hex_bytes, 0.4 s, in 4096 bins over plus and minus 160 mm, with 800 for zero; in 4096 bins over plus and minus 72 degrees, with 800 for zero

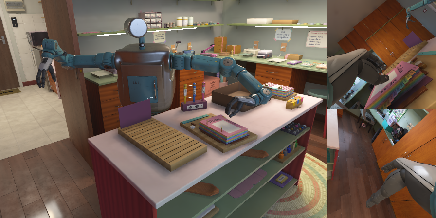R -668 336 1262, 0 100 0, -17 0 -99, 96, tips 15 -12 123, 21 106 124, 4 106 125. L 332 480 1086, -64 71 -29, 65 71 29, 18, tips 15 -30 125, 21 -63 126, 4 -63 126. Base. Camera 1385, -1 38 93, 100 3 0

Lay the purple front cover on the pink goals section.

80080080080080080000080080080080080080080080080090548D988789920931D08800800800800800800800800800800800800
